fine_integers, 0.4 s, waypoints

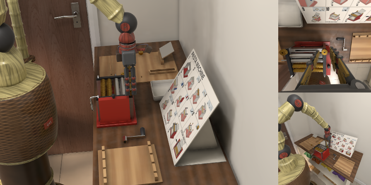R 524 157 163, 0 -2 -100, 51 -86 1, 40. Base. Camera 1177 -1131 1026, -37 77 -52, 91 40 -5
52426,15683,16333,30114,8329,-107,4025,0,0,0

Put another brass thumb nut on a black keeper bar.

51782,17113,21754,29113,11523,-95,4025,-3,-3,1
